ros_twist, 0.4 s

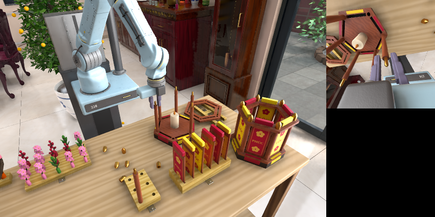R 500 162 178, 0 0 -100, -1 -100 0, 21. Camera 1103 -141 615, -72 39 -57, 50 87 -4

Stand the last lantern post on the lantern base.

twist: {linear: {x: 0.064, y: -0.045, z: 0.082}, angular: {x: 0.00, y: 0.00, z: 0.00}}
gripper: {position: 0.028}
